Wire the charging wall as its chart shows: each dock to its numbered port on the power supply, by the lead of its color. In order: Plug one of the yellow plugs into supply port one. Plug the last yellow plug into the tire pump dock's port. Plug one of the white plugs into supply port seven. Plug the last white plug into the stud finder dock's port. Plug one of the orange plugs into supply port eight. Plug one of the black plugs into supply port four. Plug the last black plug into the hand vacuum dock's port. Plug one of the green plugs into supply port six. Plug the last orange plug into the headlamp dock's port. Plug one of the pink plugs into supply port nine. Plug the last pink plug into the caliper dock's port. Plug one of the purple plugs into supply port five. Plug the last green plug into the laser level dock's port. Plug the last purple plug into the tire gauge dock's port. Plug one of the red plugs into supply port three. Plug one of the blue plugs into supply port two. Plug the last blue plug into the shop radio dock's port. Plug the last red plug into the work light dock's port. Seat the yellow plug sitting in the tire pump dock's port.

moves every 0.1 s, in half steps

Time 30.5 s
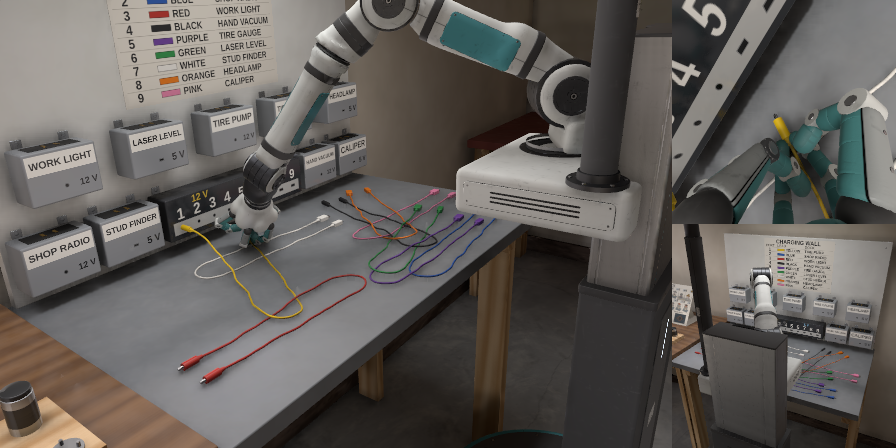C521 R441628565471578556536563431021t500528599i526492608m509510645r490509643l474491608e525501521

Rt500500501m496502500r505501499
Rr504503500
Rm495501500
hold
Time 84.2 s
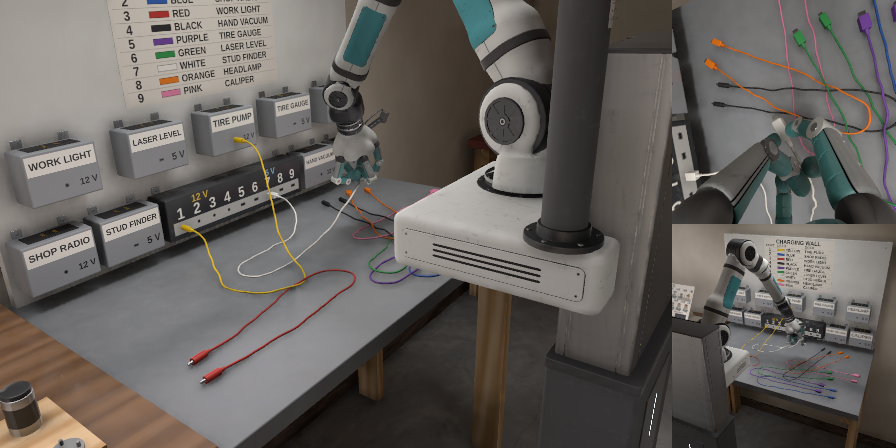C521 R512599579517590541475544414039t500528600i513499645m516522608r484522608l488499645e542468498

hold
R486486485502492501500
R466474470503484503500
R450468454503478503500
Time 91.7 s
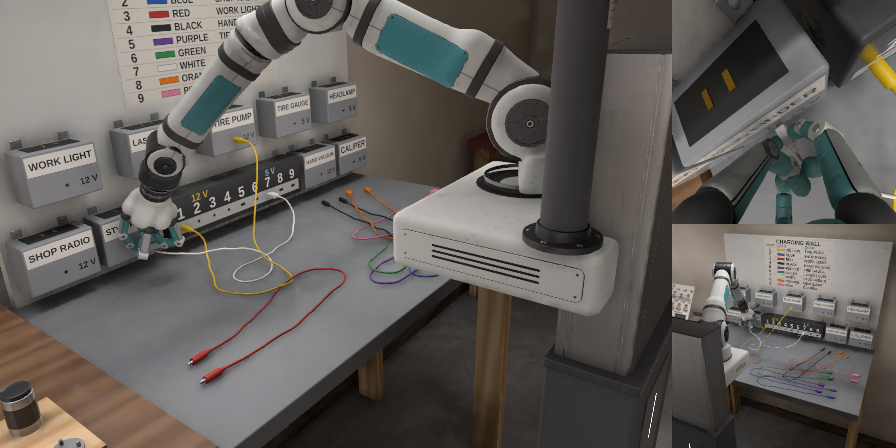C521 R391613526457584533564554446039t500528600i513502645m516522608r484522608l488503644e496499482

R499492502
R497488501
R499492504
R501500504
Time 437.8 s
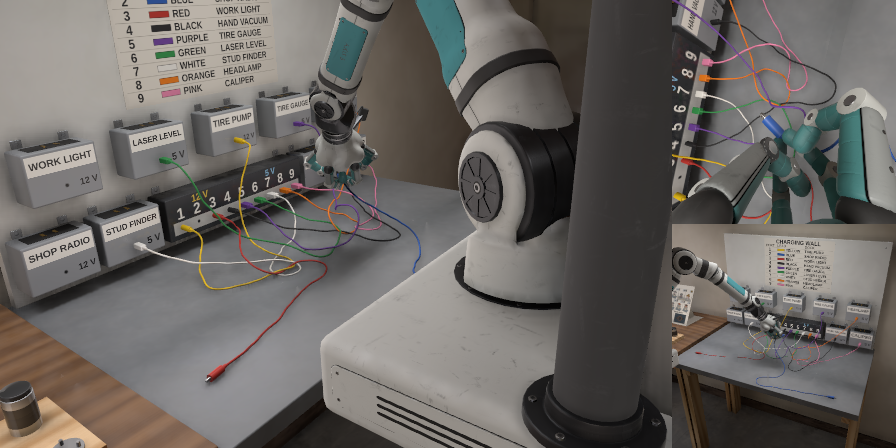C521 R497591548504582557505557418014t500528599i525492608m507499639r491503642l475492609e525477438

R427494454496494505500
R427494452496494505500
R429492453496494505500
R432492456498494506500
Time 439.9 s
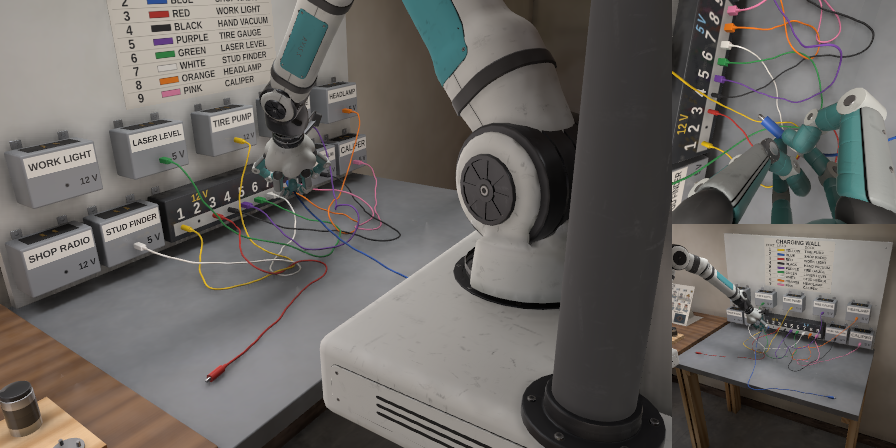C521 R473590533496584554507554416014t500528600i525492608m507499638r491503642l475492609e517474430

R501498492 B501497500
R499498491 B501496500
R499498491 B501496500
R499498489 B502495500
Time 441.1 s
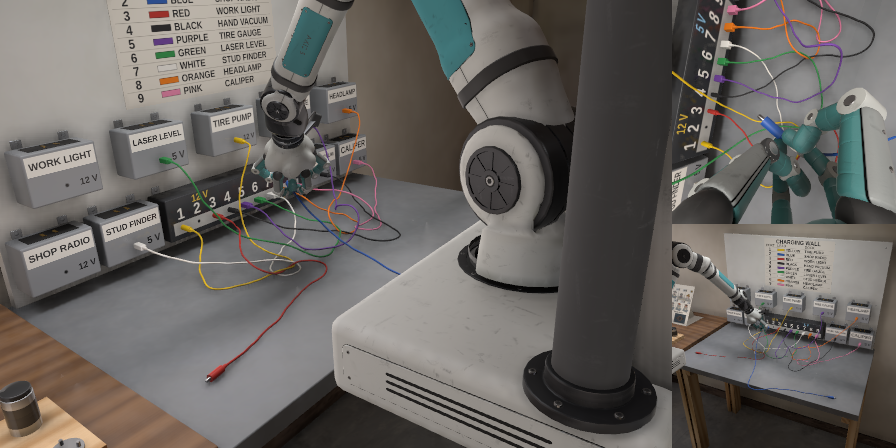C521 R473590533496584554507554416014t500528599i525492608m507499638r491503642l475492609e519471434

R496498480 B504490500
R494500479 B504490500
R495498477 B504489500
R494498475 B504489500
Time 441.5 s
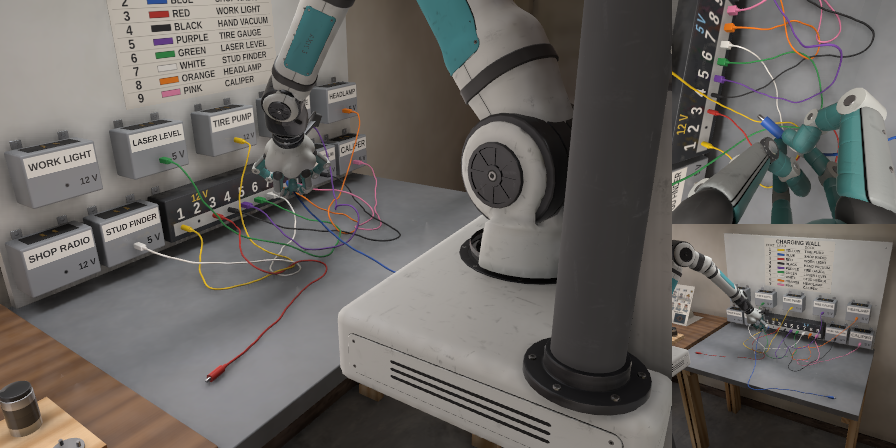C521 R473590533496584554507554416014t500528599i525492608m507499638r491503642l475492609e520470436

R496498475 B504488500
R494498475 B505488500
R494498475 B505488500
R492500474 B505487500
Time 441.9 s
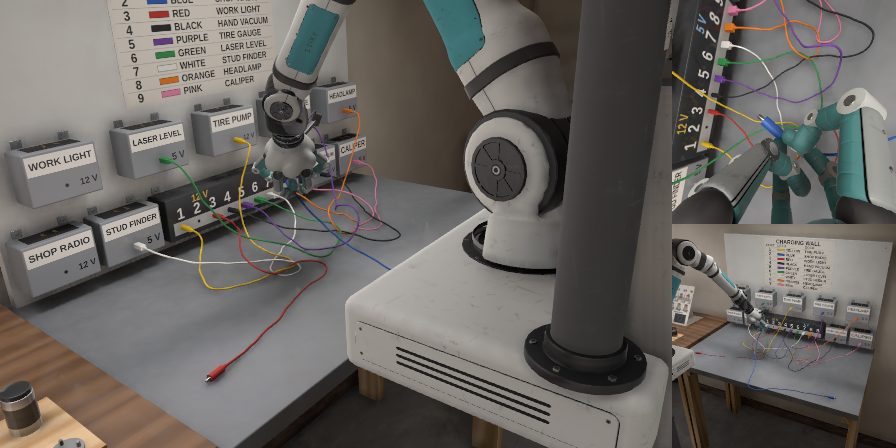C521 R473590533496584554507554416014t500528599i525492608m507499638r491503642l475492609e522469439

R492498472 B505487500
R492498472 B505487500
R492500472 B505486500
R492498472 B506486500
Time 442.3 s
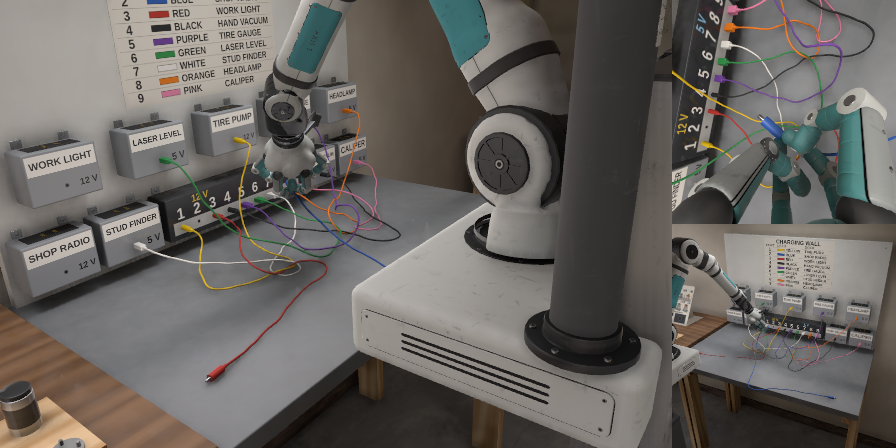C521 R473590533496584554507554416014t500528599i525492608m507499638r491503642l475492609e524467442

R493498470 B506486500
R493498470 B506485500
R493498470 B506485500
R494500468 B506485500
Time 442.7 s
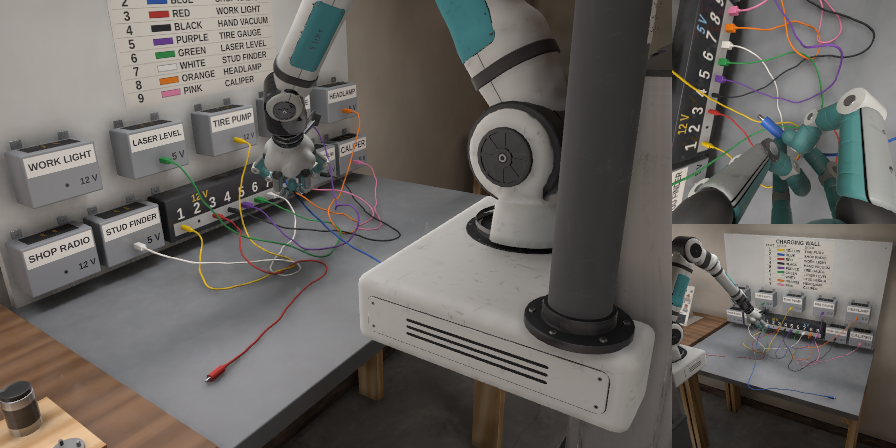C521 R473590533496584554507555416014t500528600i525492608m507499638r491503642l475492609e525466446

R490498467 B505484500
R490498467 B505484500
R494498468 B506484500
R491500470 B507484500
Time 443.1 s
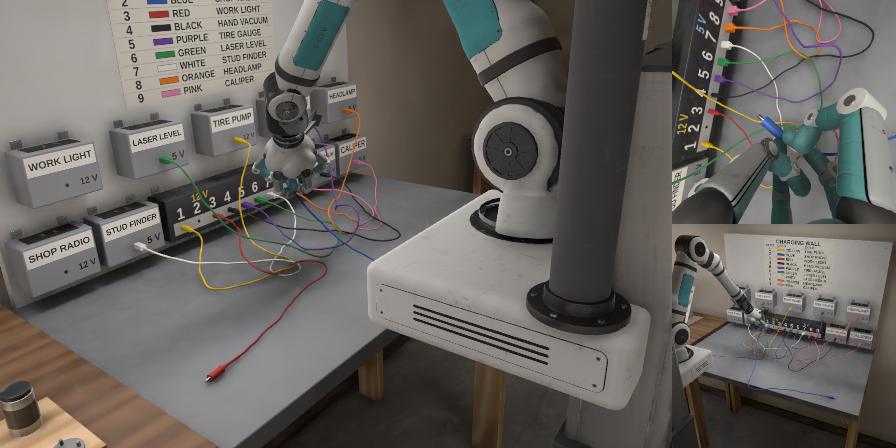C521 R473590533496584554507555416014t500528599i525492608m507499638r491503642l475492609e528465449

R491500470 B506484500
R492498468 B506485500
R492496466 B506484500
R491498465 B506484500
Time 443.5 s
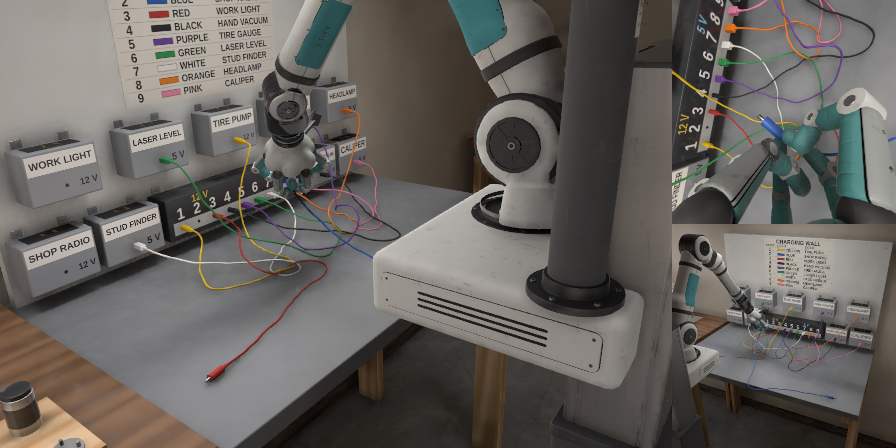C521 R473590533496584554507555416014t500528600i525492608m507499638r491503642l475492609e530464453

R494500468 B506484500
R492500468 B507484500
R491498470 B507484500
R491498470 B506484500
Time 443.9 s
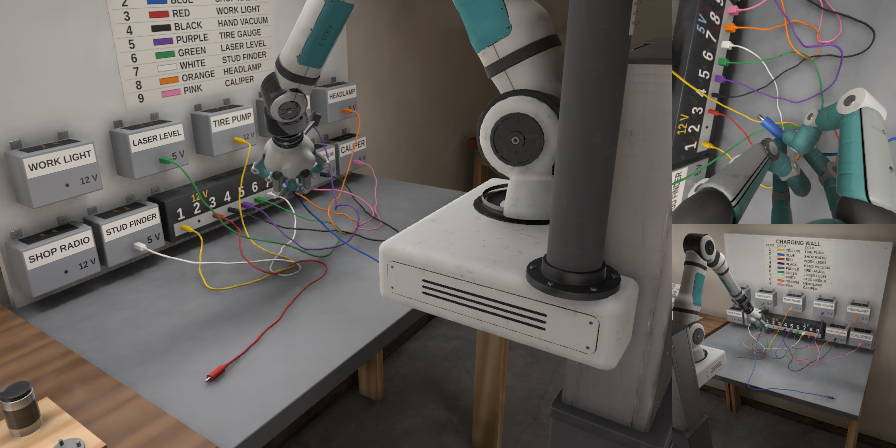C521 R473590533496584554507554416014t500528599i525492608m507499638r491503642l475492609e532463458

R492498468 B506484500
R492498466 B506484500
R492500468 B506484500
R491500470 B506484500
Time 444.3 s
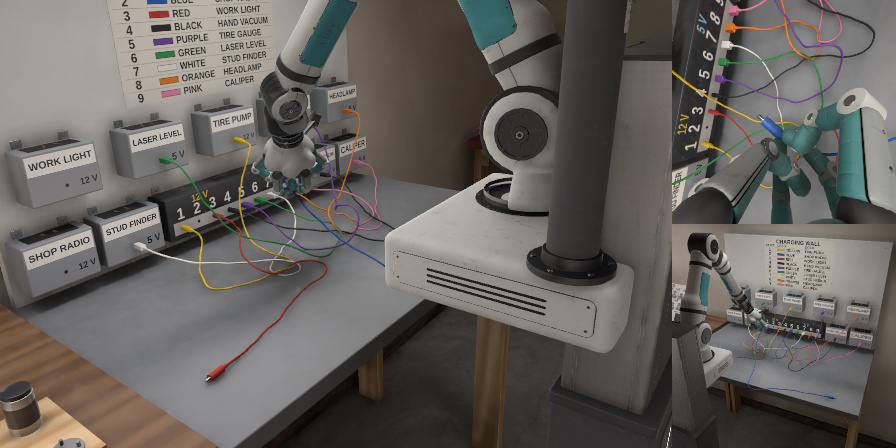C521 R473590533496584554507554416014t500528600i525492608m507499638r491503642l475492609e534462462

R493498470 B506485500
R493498470 B506485500
R491498470 B506485500
R492498472 B505485500
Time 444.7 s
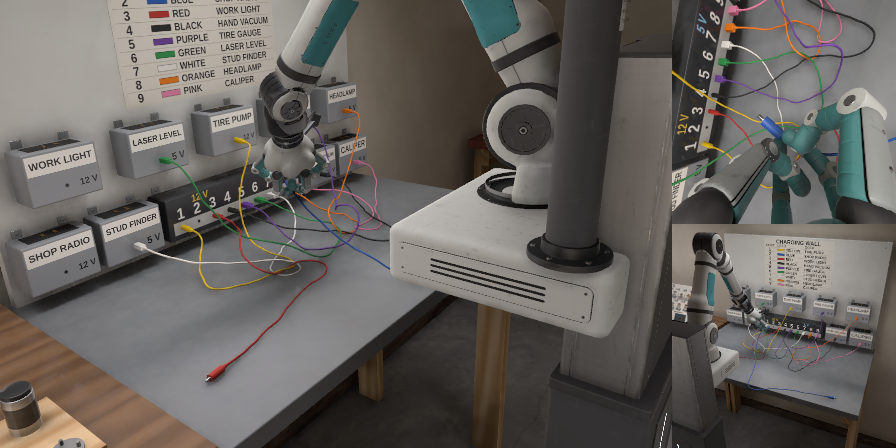C521 R473590533496584554507554416014t500528599i525492608m507499638r491503642l475492609e536462466

R492498472 B505486500
R495498471 B506486500
R493498470 B506486500
R494500475 B505486500
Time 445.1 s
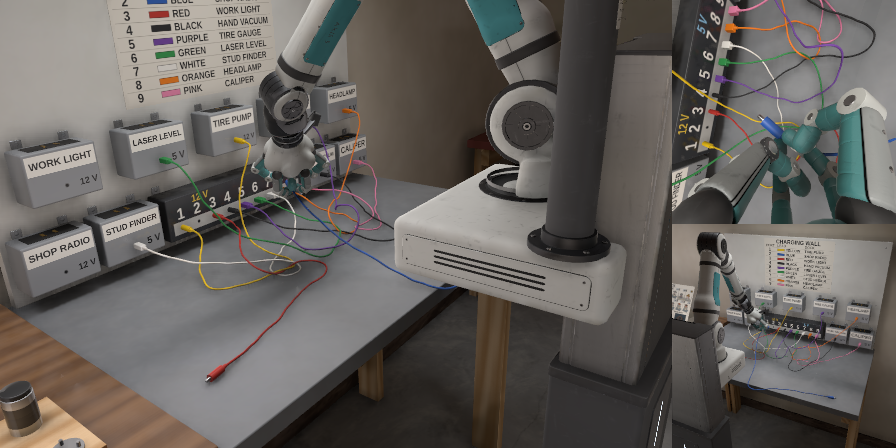C521 R473590533496584554507554416014t500528600i525492608m507499638r491503642l475492609e537462470

R496500475 B505487500
R496498473 B505487500
R494498475 B505488500
R495498477 B504488500
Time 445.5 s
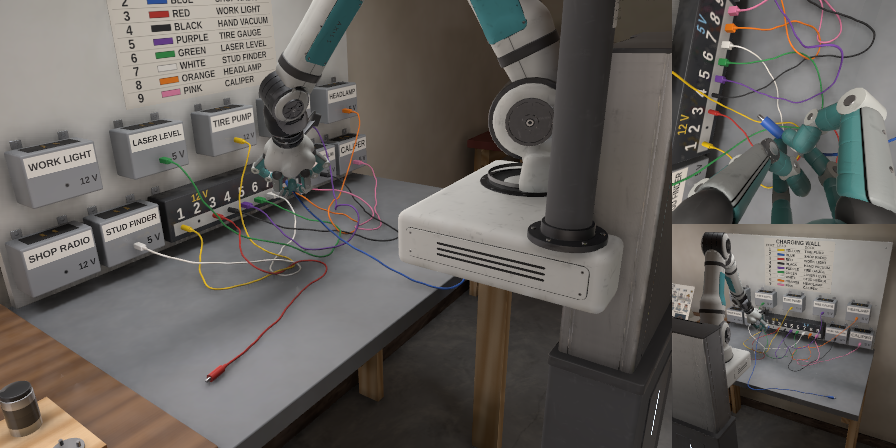C521 R473590533496584554507554416014t500528600i525492608m507499638r491503642l475492609e539461474

R495498477 B504488500
R495498477 B504489500
R496498480 B505489500
R494498479 B504490500
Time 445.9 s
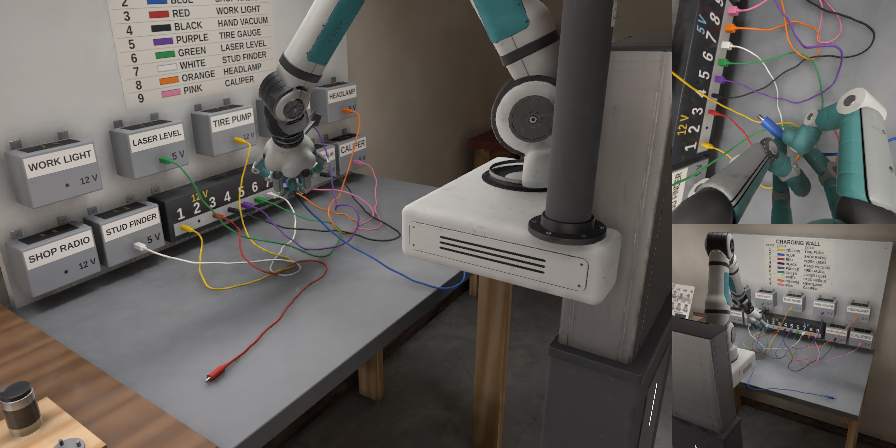C521 R473590533496584554507554416014t500528599i525492608m507499638r491503642l475492609e540461478

R496498482 B504490500
R498498480 B504491499
R497498482 B503491500
R497498484 B503492500
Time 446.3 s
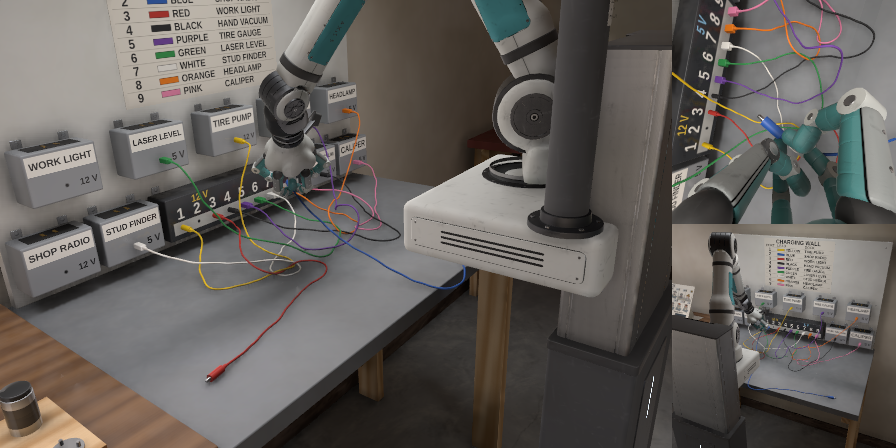C521 R473590534496584554507554416014t500528600i525492608m507499638r491503642l475492609e541461480

R499498485 B503492500
R498500487 B503493500
R497500489 B502493500
R497498489 B502494500
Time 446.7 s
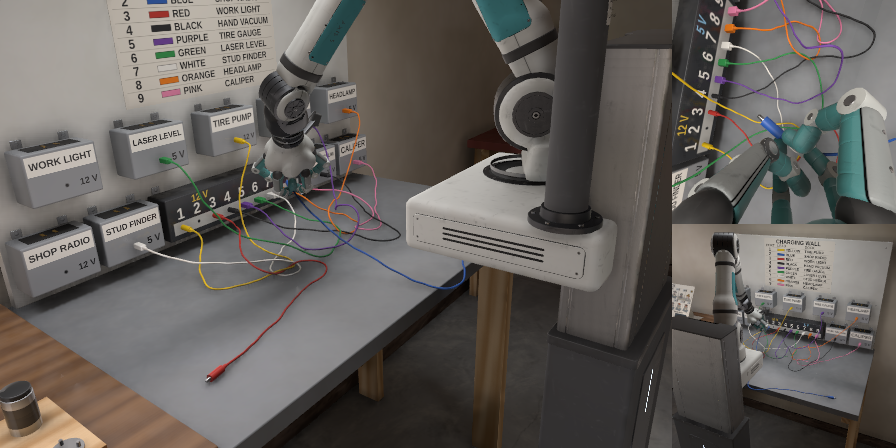C521 R473590534496584554507554416014t500528599i525492608m507499638r491503642l475492609e542461483

R499498489 B502495500
R499498489 B502495500
R501498492 B502495500
R502498494 B502496500
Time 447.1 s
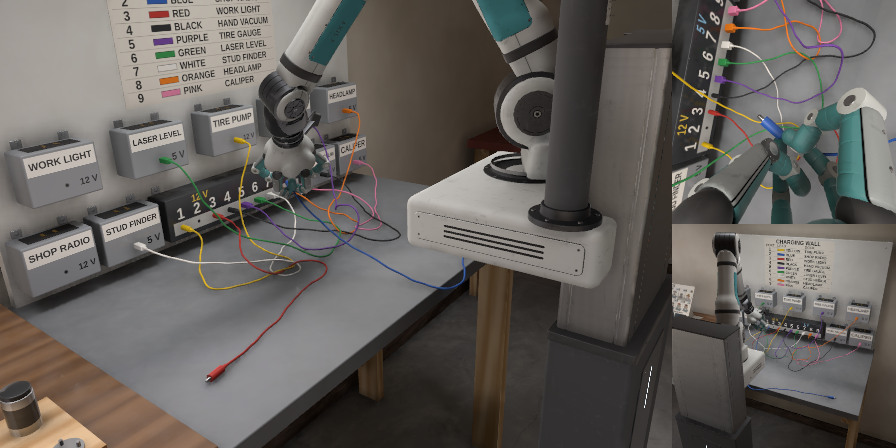C521 R473590534496584554507554416014t500528600i525492608m507499638r491503642l475492609e542462484

R502498494 B501497500
R500498494 B501498500
B501498500
hold
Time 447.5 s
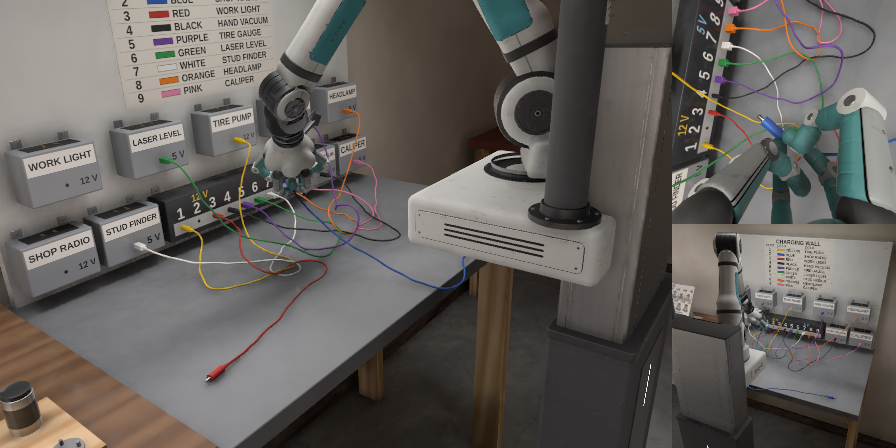C521 R473590534496584554507554416014t500528599i525492608m507499638r491503642l475492609e542462485

R503498499
hold
hold
hold
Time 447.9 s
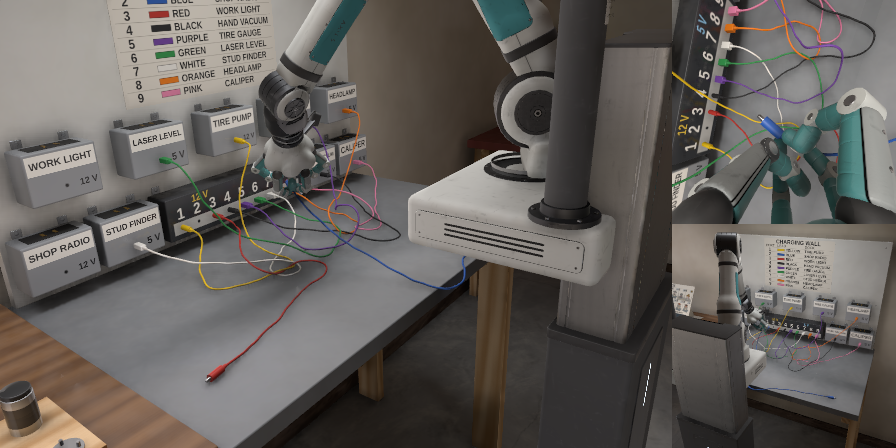C521 R473590533496584554507554416014t500528600i525492608m507499638r491503642l475492609e542462485

hold
R489498501498492499500
R477500499494484498500
R468500500493478496500
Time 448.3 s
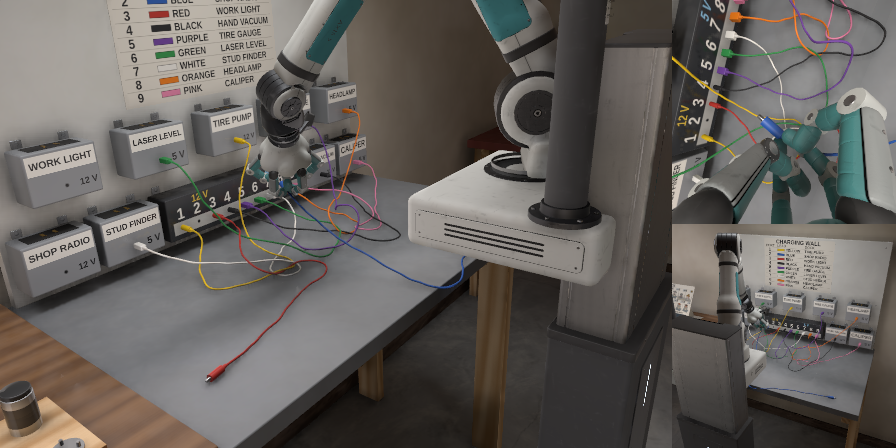C521 R469590533493585551515552416014t500528599i525492608m507499638r491503642l475492609e542462485

R462500500493474496500
R460500499492472497500
R460500501494472498500
R460502501496472499500
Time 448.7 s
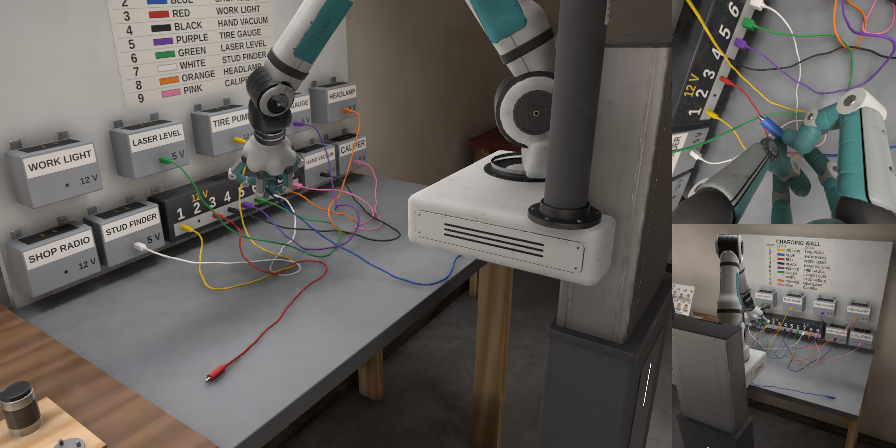C521 R459591533485588545534547419014t500528600i525492608m507499638r491503642l475492609e539463487

R457504502496472499500
R451512509496474499500
R446520518496476499500
R444528528498482499500
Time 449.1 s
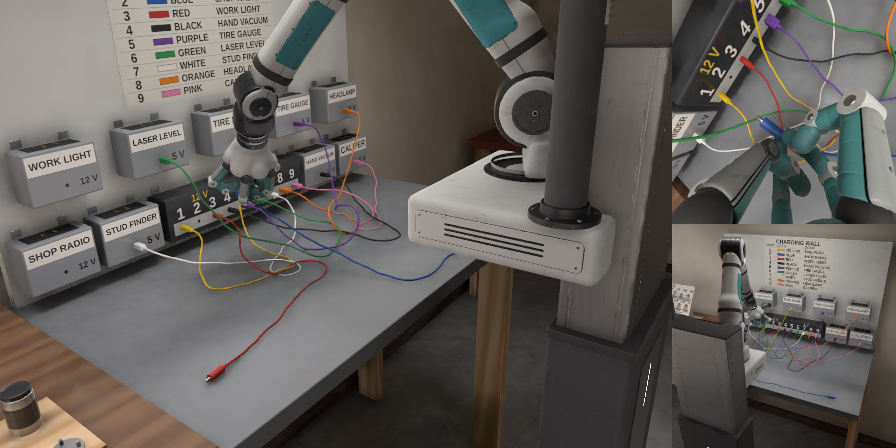C521 R447595536479589539550545426014t500528599i525492608m507499638r491503642l475492609e533467490

R446534535500490500500
R449538538
R453538539499498502500
R456538538
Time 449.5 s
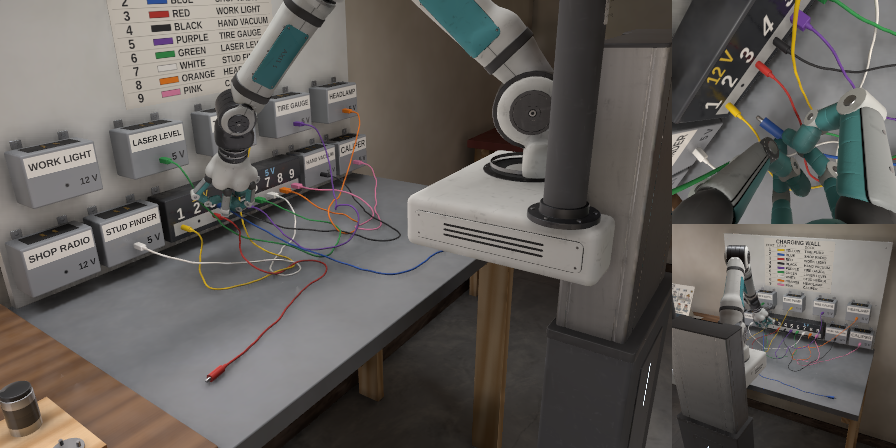C521 R435604544478590538552544427014t500528599i525492608m507499638r491503642l475492609e521476496

R458540537501500503500
R466540533
R474540527501500503500
R481536519
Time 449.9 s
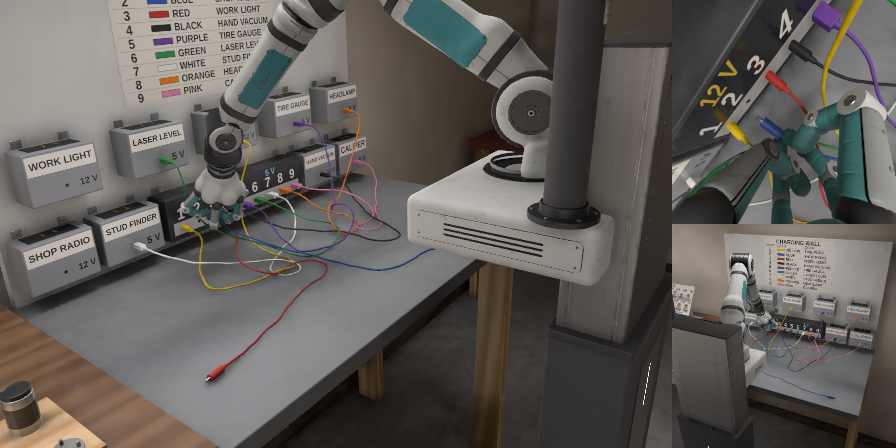C521 R427613551477589539552545427014t500528600i525492608m507499638r491503642l475492609e513486501

R485530512
R494516506
hold
hold
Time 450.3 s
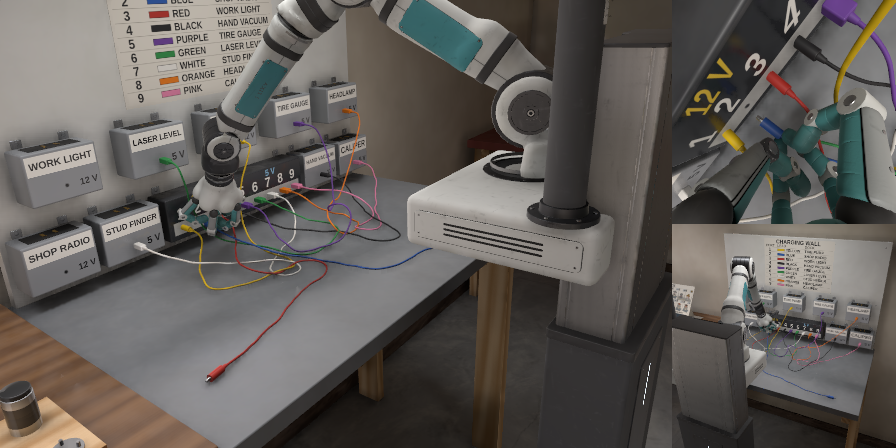C521 R426617552477589539552545427014t500528599i525492608m507499638r491503642l475492609e510490502

R502498501
R502498501
hold
R504498501
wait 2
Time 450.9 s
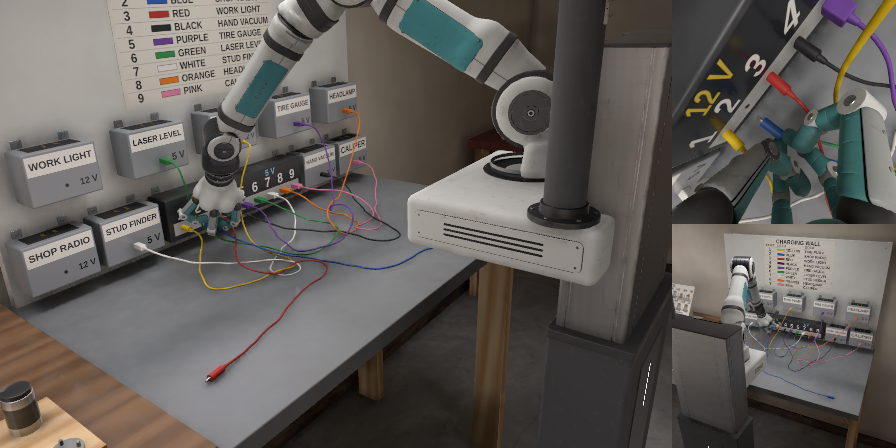C521 R426617552477589539552545427014t500528599i525492608m507499638r491503642l475492609e510490502

R502498501
hold
hold
hold
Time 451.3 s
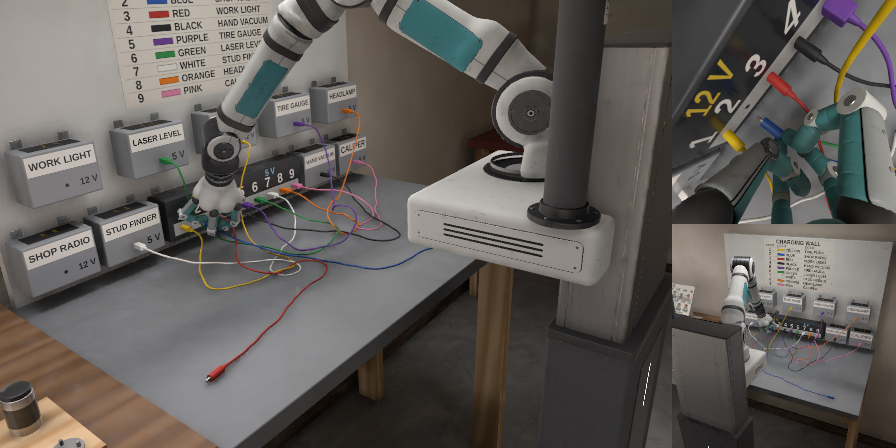C521 R426617552477589539552545427014t500528599i525492608m507499638r491503642l475492609e510490502

hold
hold
hold
hold
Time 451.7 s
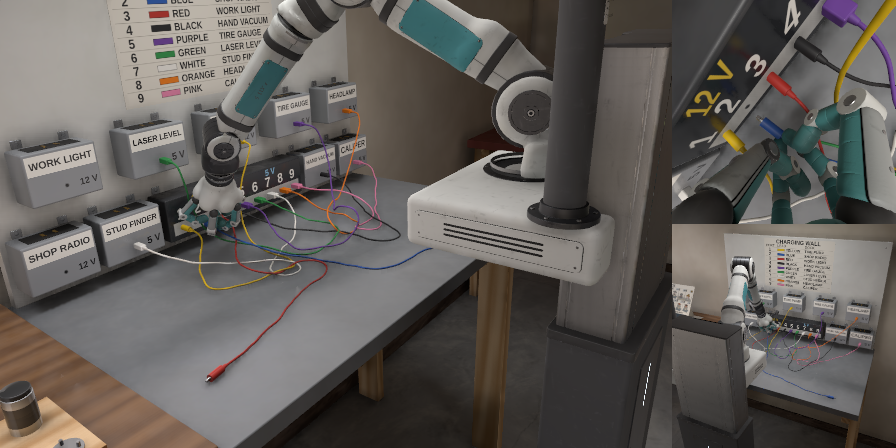C521 R426617552477589539552545427014t500528600i525492608m507499638r491503642l475492609e510490502

hold
hold
hold
hold
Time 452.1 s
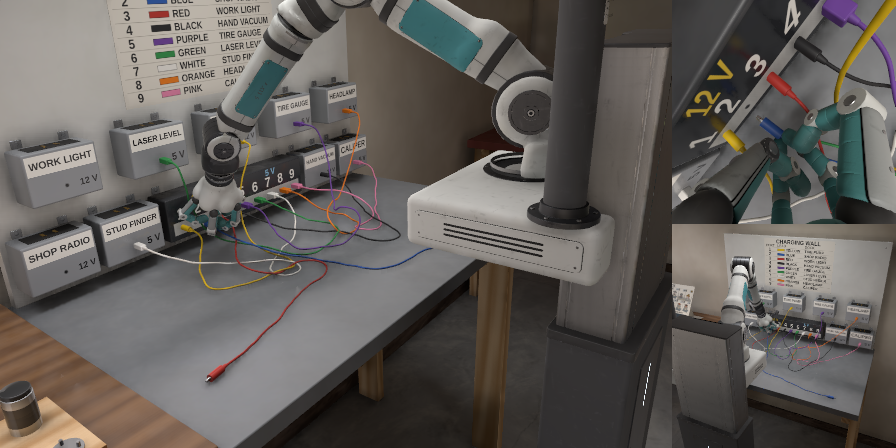C521 R426617552477589539552545427014t500528599i525492608m507499638r491503642l475492609e510490502

hold
hold
hold
hold
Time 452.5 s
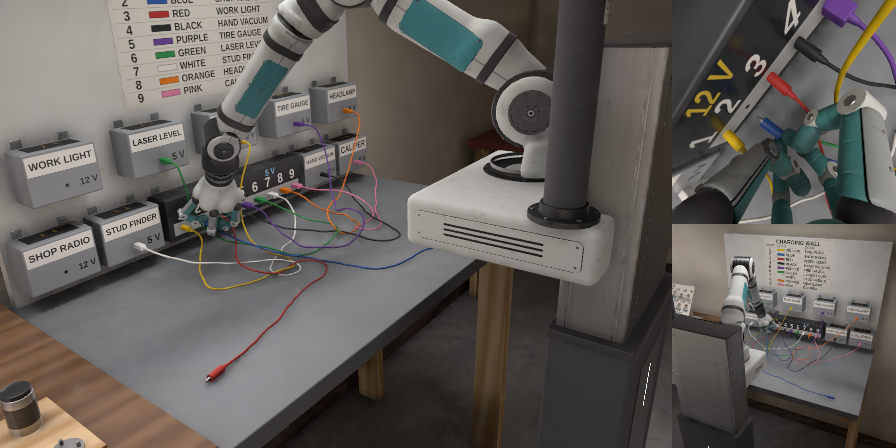C521 R426617552477589539552545427014t500528600i525492608m507499638r491503642l475492609e510490502

hold
hold
R496496505500506500500
R491496509500510500500
R489498509500508500500
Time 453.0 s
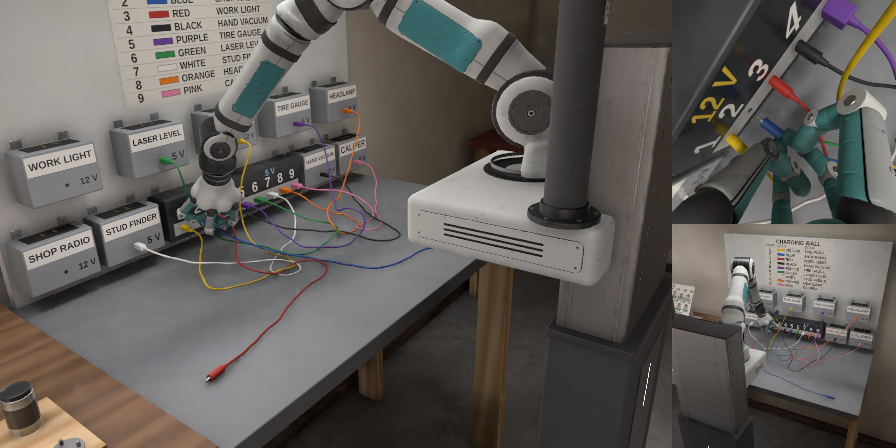C521 R425616553478589540550545426014t500528599i525492608m507499638r491503642l475492609e509492502

R493498508
R496496507
R496498505
R496498505
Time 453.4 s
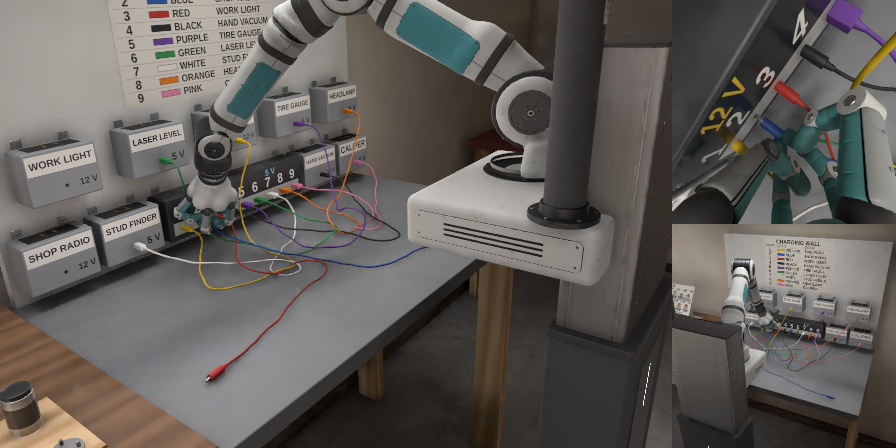C521 R422616555479589540548545425014t500528600i525492608m507499638r491503642l475492609e508493503

R499498504
R499496504
R499492504
R499490504
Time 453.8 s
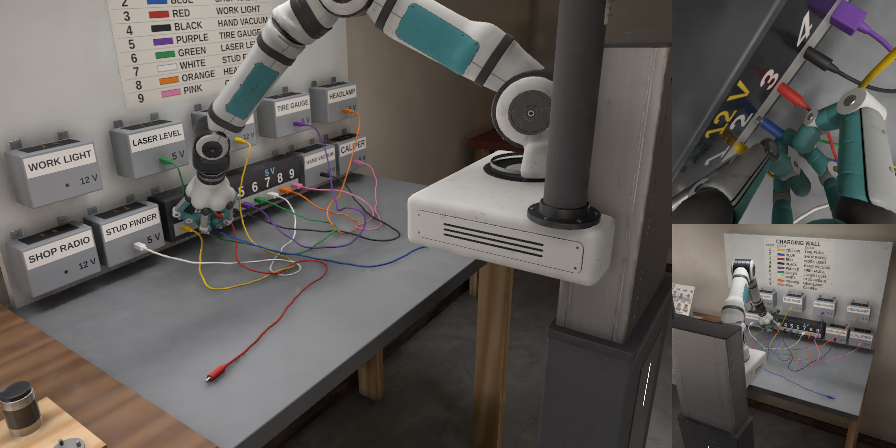C521 R422616555479589540548545425014t500528599i525492608m508500639r492504642l475492609e508494503

R499490504
R499488504
R496488505
R496490505
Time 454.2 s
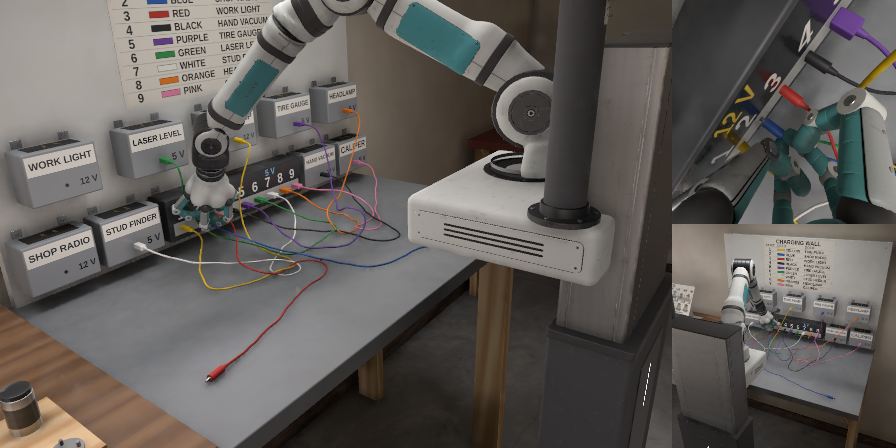C521 R421615555479589540548545425014t500528600i525492608m508500639r492506643l475492609e508493503

R496492505
hold
R497494503
hold
